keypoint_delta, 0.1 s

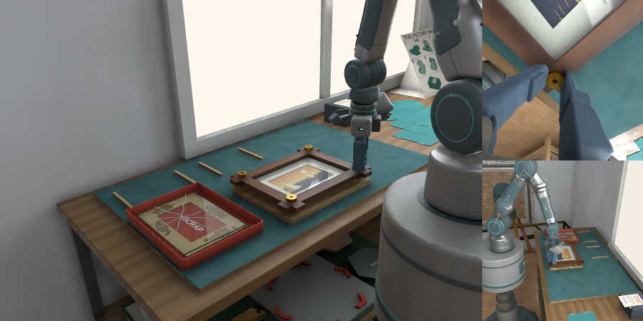R 293 486 1044, 2 100 5, 32 -5 95, 23. Base. Camera 557, -2 40 91, 100 6 0

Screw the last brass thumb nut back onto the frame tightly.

R500500499485501500529499497
